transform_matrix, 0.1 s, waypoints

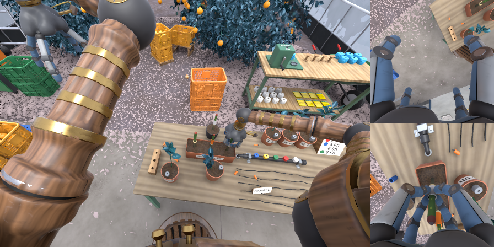R 571 -380 205, 1 0 -100, -32 95 0, 18, tips 0 -19 179, 19 0 179, 0 19 179, -19 0 178. L 720 378 756, 0 0 -100, 0 -100 0, 195, tips 0 110 179, 110 0 179, 0 -110 179, -110 0 179. Base. Camera 112 -12 1062, 61 -8 -79, -13 -99 0
right matrix: -0.946 -0.323 0.014 0.571 -0.323 0.947 0.001 -0.380 -0.014 -0.003 -1.000 0.205; gripper: 0.018; thumb: 0.000 -0.019 0.179; index: 0.019 0.000 0.179; middle: 0.000 0.019 0.179; ring: -0.019 0.000 0.178
left matrix: 1.000 0.000 -0.002 0.720 0.000 -1.000 0.001 0.378 -0.002 -0.001 -1.000 0.756; gripper: 0.195; thumb: 0.000 0.110 0.179; index: 0.110 0.000 0.179; middle: 0.000 -0.110 0.179; ring: -0.110 0.000 0.179
base: 0.000 0.000 0.000

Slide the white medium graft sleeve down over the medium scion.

right matrix: -0.948 -0.317 0.000 0.571 -0.317 0.948 -0.003 -0.380 0.001 -0.002 -1.000 0.235; gripper: 0.023; thumb: 0.000 -0.022 0.179; index: 0.021 0.000 0.179; middle: 0.000 0.021 0.179; ring: -0.022 0.000 0.179
left matrix: 1.000 0.000 -0.001 0.720 0.000 -1.000 0.000 0.377 -0.001 0.000 -1.000 0.756
